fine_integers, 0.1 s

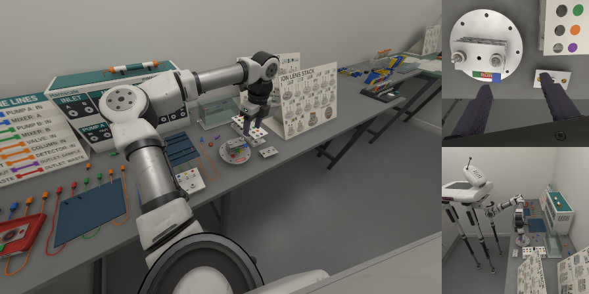R 653 -257 145, 0 0 -100, 45 -89 0, 59. Base. Camera 248 -21 506, 67 -18 -71, -26 -96 0
65289,-25674,14497,-30557,-7271,-27,5900,0,0,0

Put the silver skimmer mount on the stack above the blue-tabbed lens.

63702,-30735,13797,-30945,-5392,-28,8900,-4,3,0
